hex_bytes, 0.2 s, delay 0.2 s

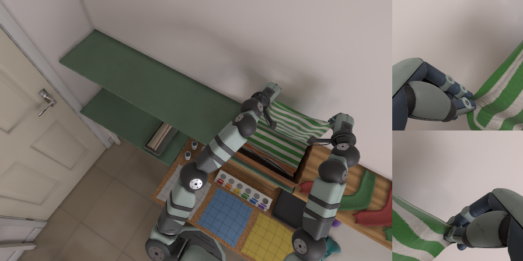R 528 688 366, 23 86 46, 39 -51 77, 0, tips 11 37 105, 18 41 105, 4 41 107, -10 38 102. L 332 704 479, 33 86 38, -56 50 -66, 0, tips 15 -33 105, 18 -44 106, 4 -36 104, -11 -38 102. Base. Camera 1431, 5 91 42, 100 -6 0

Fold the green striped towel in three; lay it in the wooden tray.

8027508348F17F3800FFF8008008008008008008008008008008008008258AA8367128117F9FFF800800800800800800800800800800800800800800800
